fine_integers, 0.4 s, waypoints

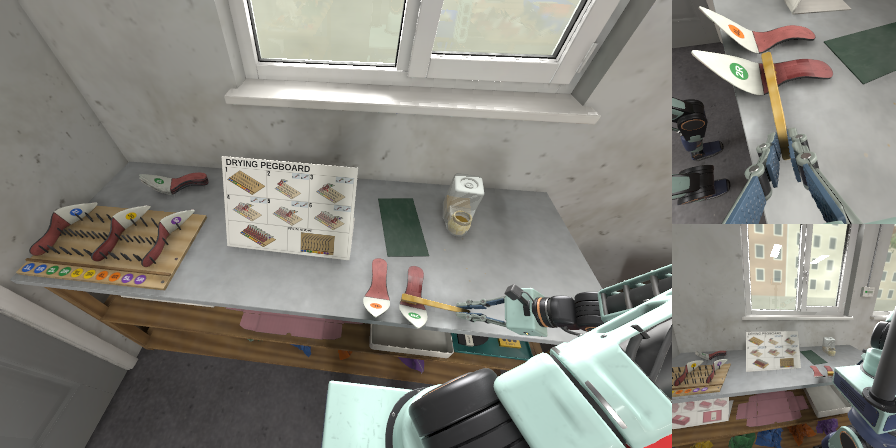R 352 -181 32, 29 58 -76, 95 -15 26, 13. Base. Head 6 49. Camera -2 143 762, 66 7 -75, 10 -99 0
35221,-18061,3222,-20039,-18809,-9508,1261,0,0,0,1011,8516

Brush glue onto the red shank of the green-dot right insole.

34342,-22529,3330,-20197,-18798,-9479,858,-1,-24,-1,982,8502
